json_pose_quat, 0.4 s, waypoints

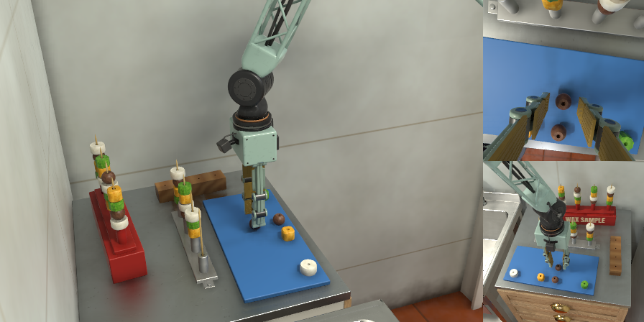R 472 587 959, 0 0 -100, 100 -2 0, 52. Camera -581 931 1689, 85 -25 -47, -30 -95 -3
{"arm": {"position": [0.472, 0.587, 0.959], "rotation": [0.000, 0.714, 0.700, -0.002], "gripper": 0.052}}

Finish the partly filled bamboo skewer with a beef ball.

{"arm": {"position": [0.472, 0.587, 0.933], "rotation": [0.000, 0.714, 0.700, 0.000]}}
